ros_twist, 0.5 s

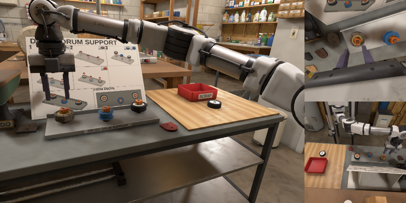R 688 469 913, 0 0 -100, -7 -100 0, 40. Base. Camera 82 455 1105, 84 -42 -35, -43 -90 4

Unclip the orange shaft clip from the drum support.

twist: {linear: {x: 0.014, y: -0.017, z: -0.013}, angular: {x: 0.00, y: 0.00, z: 0.06}}
gripper: {position: 0.040}
cmd_vel: {linear: {x: 0.000, y: 0.000}, angular: {z: 0.000}}
